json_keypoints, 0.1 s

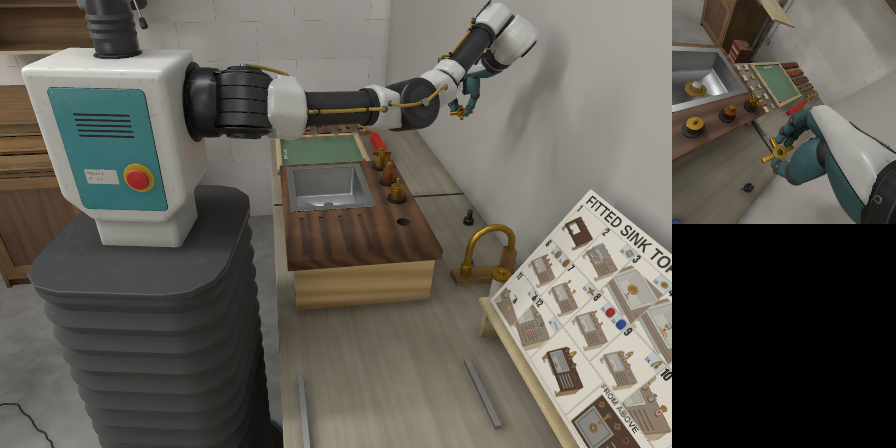R 452 -638 391, 8 1 -100, 80 59 7, 21, tips 15 29 124, 23 64 125, 6 66 125, -10 43 56, -22 42 51. Base. Camera -732 -365 786, 84 3 -54, 4 -100 1
{"arm": {"points": [442.8, -639.2, 510.6, 435.4, -650.5, 389.6, 468.7, -625.9, 392.4], "thumb": [14.8, 28.6, 123.9], "index": [23.3, 63.7, 125.2], "middle": [6.0, 66.4, 125.2], "ring": [-10.2, 42.9, 56.0], "little": [-22.1, 42.0, 50.9]}, "base": [0.0, 0.0, 0.000]}

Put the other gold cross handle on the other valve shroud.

{"arm": {"points": [434.6, -640.6, 513.3, 433.8, -647.4, 392.8, 455.2, -631.6, 394.7], "thumb": [15.9, 43.8, 119.9], "index": [22.2, 56.3, 122.9], "middle": [5.6, 58.6, 121.9], "ring": [-10.5, 42.3, 55.8], "little": [-21.7, 42.0, 50.8]}, "base": [-0.5, 0.0, -0.001]}
